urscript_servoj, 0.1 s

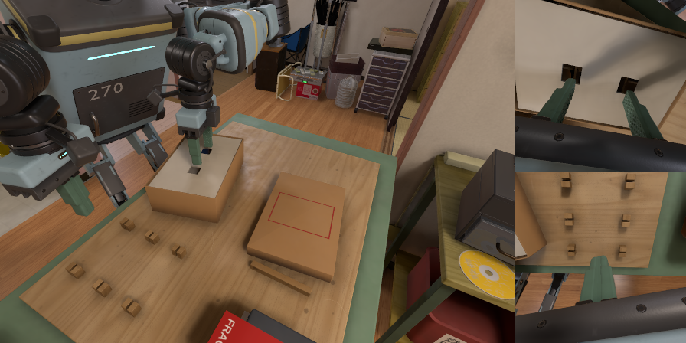R joints 149 52 -113 110 -75 83 24, 489 -265 160, 4 2 -100, 49 -87 0, 0. L joints 133 14 -99 100 101 -82 -65, 453 2 118, 1 0 -100, -50 87 0, 64. Torso joints 361. Base. Camera 873 -297 477, -49 59 -64, 75 66 4
servoj([2.5921, 0.9124, -1.9665, 1.9200, -1.3130, 1.4406, 0.4268]) # right
rq_move(255) # right
servoj([2.3255, 0.2419, -1.7279, 1.7511, 1.7641, -1.4331, -1.1412]) # left
rq_move(106) # left
set_torso([0.361])
set_base([0.000, 0.000, 0.0000])

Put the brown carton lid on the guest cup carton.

servoj([2.5475, 0.8110, -1.9432, 1.8260, -1.3510, 1.3570, 0.4592]) # right
servoj([2.3527, 0.3040, -1.7297, 1.6873, 1.7951, -1.4635, -1.2886]) # left
rq_move(199) # left
set_base([0.000, 0.000, 0.0003])
